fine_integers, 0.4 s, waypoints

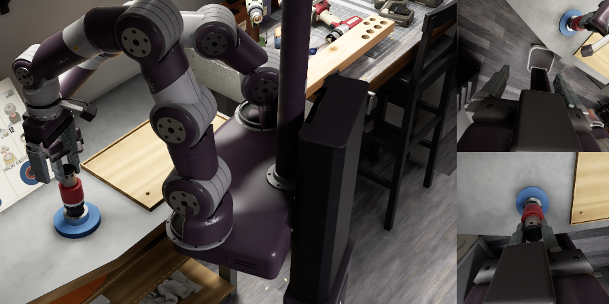R 499 1 175, -1 0 -100, -33 -94 0, 35. L 371 184 399, 0 0 -100, 0 -100 0, 94. Base. Camera -344 1052 1309, 28 -71 -64, -93 -36 -1
49894,118,17467,30967,-5242,-138,3539,37136,18448,39852,31404,-2,-20,9400,0,0,0

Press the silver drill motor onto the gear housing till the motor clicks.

49783,100,17977,30974,-5243,-115,15,37096,18447,39902,31409,-2,3,9400,-1,5,2
